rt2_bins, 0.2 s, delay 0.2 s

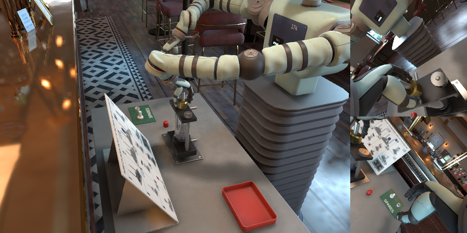R 448 -279 263, 0 0 -100, 99 17 0, 38, tips 13 14 105, 20 65 105, 6 65 106. L 480 -2 222, 0 -1 -100, 94 34 -1, 44, tips 13 -11 105, 20 -68 105, 5 -68 106. Base. Camera 783 818 750, -26 -78 -56, -95 31 1

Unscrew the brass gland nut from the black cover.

0 128 127 128 128 128 128 132 128 128 128 128 128 128 128 128 128 128 127 128 128 128 128 150 128 125 128 128 131 128 128 132 128 128 128 128
